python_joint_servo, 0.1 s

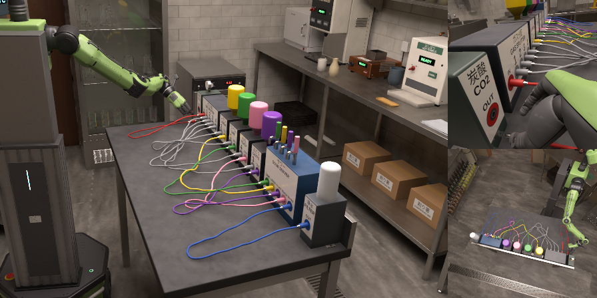R joints 8 50 65 -101 162, 304 -694 58, 10 -63 -77, -98 -19 3, 17, tips 15 24 124, 15 70 125, 7 43 74, -10 40 66. Torso joints 778. Base. Camera -1800 -502 845, 89 -16 -42, -16 -99 4
arm.servo_j([0.142, 0.865, 1.128, -1.763, 2.827])
arm.gripper.move(0.017)
arm.move_thumb(0.015, 0.024, 0.124)
arm.move_index(0.015, 0.070, 0.125)
arm.move_middle(0.007, 0.043, 0.074)
arm.move_ring(-0.010, 0.040, 0.066)
torso.move(0.778)
base.move(0.000, 0.000, 0.000)

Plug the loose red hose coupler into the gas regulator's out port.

arm.servo_j([0.125, 0.848, 1.103, -1.696, 2.821])
arm.move_middle(0.006, 0.043, 0.074)
